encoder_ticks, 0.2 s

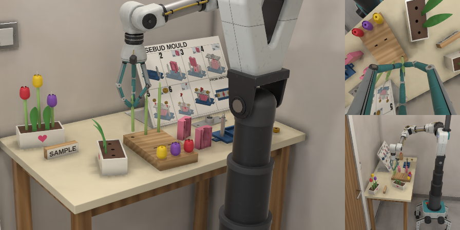R joints 75 28 -99 103 73 -78 58, 535 -37 149, 0 1 -100, 94 34 0, 4, tips 0 -7 198, 8 5 199, -8 5 199. Torso joints 530. Camera -847 1065 785, 69 -64 -36, -67 -74 4
2906,2364,921,3217,2882,1165,2705,4,0,-7,198,8,5,199,-8,5,199,530

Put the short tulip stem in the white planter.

2923,2339,934,3251,2901,1129,2737,1,0,3,194,-7,-4,192,8,-4,192,530
